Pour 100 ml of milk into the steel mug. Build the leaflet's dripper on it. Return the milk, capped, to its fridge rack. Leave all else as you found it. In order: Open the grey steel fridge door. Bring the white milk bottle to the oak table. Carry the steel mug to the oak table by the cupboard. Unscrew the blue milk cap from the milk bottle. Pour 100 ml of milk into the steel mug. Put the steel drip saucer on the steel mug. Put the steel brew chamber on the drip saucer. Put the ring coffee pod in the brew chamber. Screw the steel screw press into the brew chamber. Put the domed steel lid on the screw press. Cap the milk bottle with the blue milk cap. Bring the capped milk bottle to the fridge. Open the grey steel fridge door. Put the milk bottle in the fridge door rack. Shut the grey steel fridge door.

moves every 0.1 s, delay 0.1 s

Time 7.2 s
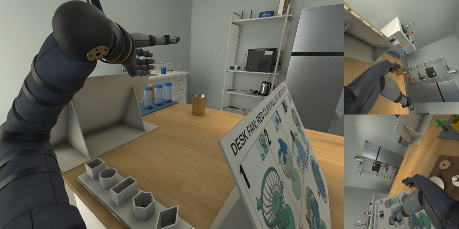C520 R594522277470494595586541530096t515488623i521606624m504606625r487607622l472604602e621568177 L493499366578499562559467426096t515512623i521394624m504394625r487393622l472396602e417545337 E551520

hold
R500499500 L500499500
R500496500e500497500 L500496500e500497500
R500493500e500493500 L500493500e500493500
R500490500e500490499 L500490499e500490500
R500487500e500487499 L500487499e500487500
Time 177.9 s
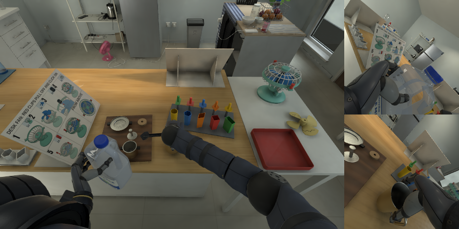C548 R500666364509599509500491600096t515489623i524604625m506605625r490541560l478540555e556602283 L438633323544518588590500456061t510492624i520416625m504415625r487415621l472414609e391595217 E522548

Rr500500504l501499504
hold
Rr500500502l500500502
hold
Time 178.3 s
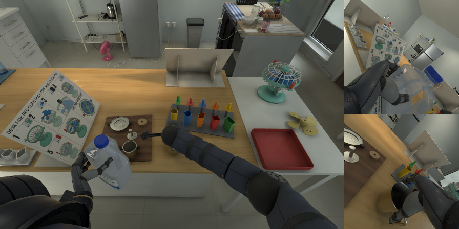C548 R500666364509599509500491600096t515489623i524603625m506605625r490541564l479539559e556602283 L438633323544518588590500456061t510492624i520416625m504415625r487415621l472414609e391595217 E522548

Rr500499501
Rr500499501
hold
hold
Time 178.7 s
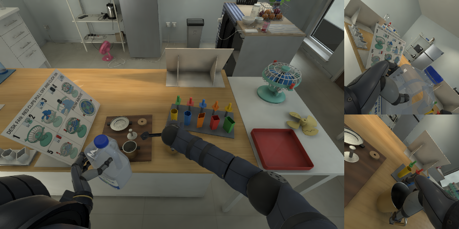C548 R500666364509599509500491600096t515489623i524603625m506605625r490540566l478539560e556602283 L438633323544518588590500456061t510492624i520416625m504415625r487415621l472414609e391595217 E522548

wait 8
R500497499
R501491499
R501485499
R501479499
R501473499
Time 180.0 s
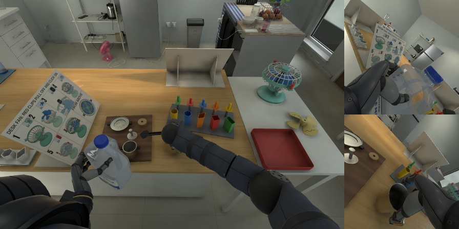C548 R500662364509599509500491600096t515489623i524603625m506605625r490540566l478539560e558601283 L438633323544518588590500456061t510492624i520416625m504415625r487415621l472414609e391595217 E522548

R504465498501500501500e516486508
R508460494501499500500e525479510
R519461487502495500500e540481505
R529465480504490500500e553487496
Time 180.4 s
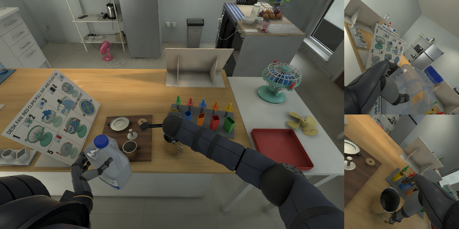C548 R503647363508599510498490599096t515489623i524603625m506605625r490540566l478539560e569594286 L438633323544518588590500456061t510492624i520416625m504415625r487415621l472414609e391595217 E522548

R536467476504488500500
R537468474504488500500
R537469474505488500500
R536469475505488500500
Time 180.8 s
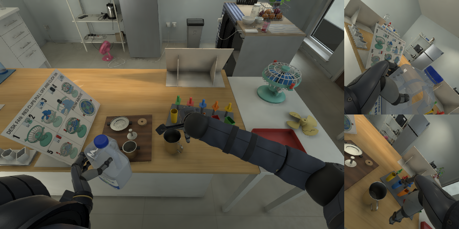C548 R517633354506598519482483597096t515489623i524603625m506605625r490540566l478539560e592590280 L438633323544518588590500455061t510492624i520416625m504415625r487415621l472414609e390595217 E522548

R536469475504488500500
R536469475504489500500
R537469475504489500500
R537469475504488500500
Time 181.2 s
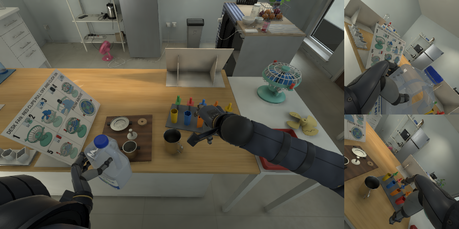C548 R532620344502596526466476591096t515489623i524603625m506605625r490540566l478539560e613583267 L438633323544518588590500455061t510492624i520416625m504415625r487415621l472414609e391595217 E522548

R537469475505488500500 Lm501516496l499502500
R534471477505489500500
R522481485503493500500
R508493494 Ll500504501
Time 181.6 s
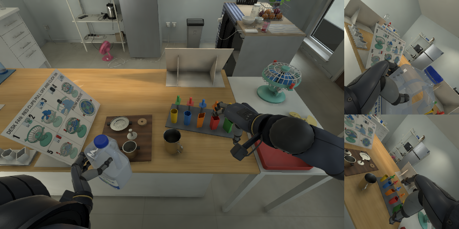C548 R546607335498594533452470582096t515489623i524603625m506605625r490540566l478539560e626574252 L438633323544518588590500455061t510492624i520416625m504416625r487415621l471415608e390595218 E522548

hold
R499501501499500500500
Ll501502500
L501497498
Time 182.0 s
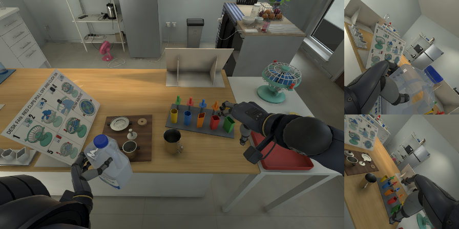C548 R547607334498594533451470582096t515489623i524603625m506605625r490540566l478539560e626574252 L438633323544519588590500456061t510492624i519416625m504416625r487415621l471415609e391595217 E522548

R502499498
hold
hold
R501499498500499500500
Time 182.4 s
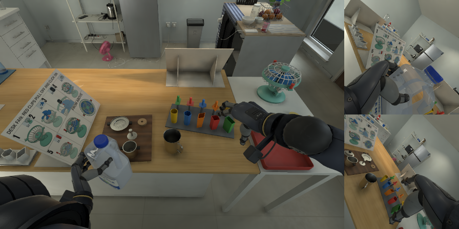C548 R547607334498594533451470582096t515489623i524603625m506605625r490540566l478539560e626574252 L438633323544518588590500456061t510492624i519416625m504416625r487415621l471415608e390595218 E522548

R503497497500498501500e500508494
R505495495500497501500e500516490
R509494493501496501500e500521485
R512492491501495501500e500522482
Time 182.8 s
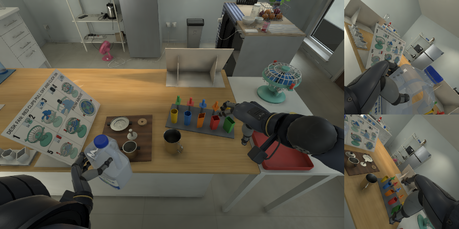C548 R548605333496594533448470580096t515489623i524603625m506605625r490540566l478539560e627579248 L438633323544518588590500456061t510492624i519416625m504416625r487415621l471415608e391595217 E522548

R515492490502494500500e499523479
R517493490502494500500e499522478 Lt511451487l501503500
R520494490503495500500e499520477
R520494489503495499500e498518478
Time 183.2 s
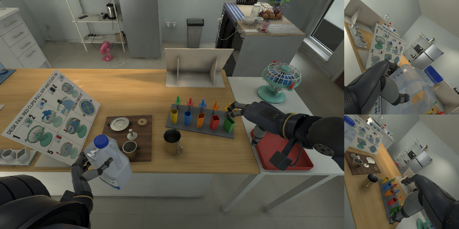C548 R555602330492594534442468575096t515489623i524603625m506605625r490540566l478539560e626589239 L438633323544518588590500456061t510492624i519416625m504416625r487415621l472415608e391595217 E522548

R518495490503496499500e498514481
R515497492502497499500e499510485 Ll501504501
R510499495501498499500e499506491
R504499497e499503496
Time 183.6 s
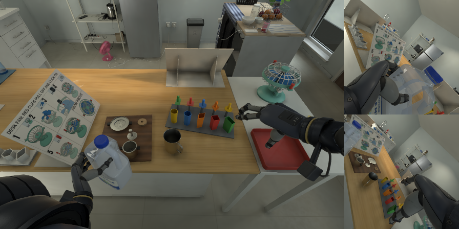C548 R561600326492592538437466570096t515489623i524603625m506605625r490540566l478539560e626593232 L438633323544518588590500456061t509492624i519416625m504416625r487415621l472415608e390595218 E522548

hold
hold
hold
R501501499501500500500t500504501i500499500m500499500 L521495496502504500500
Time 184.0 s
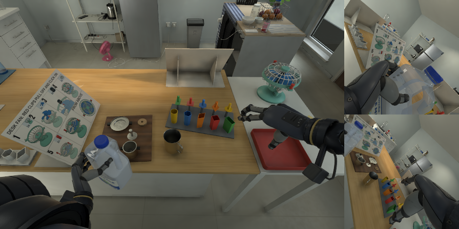C548 R562601326492592538437466570096t515489623i524603625m506605625r490540566l478539560e625594232 L438633323544518588590500456061t509492624i519416625m504416625r487415621l472415609e391595217 E522548

R501502499t500513501i500491500m500490500 L543493493504509501500
R501503499t500515501i500490500m500488500 L553492492505511501500t514451487l501503501
R502504499t500512500i500492499m500488500 L552492492505511501500
R501504499t500510500i500491499m500488500 L552492492505511502500
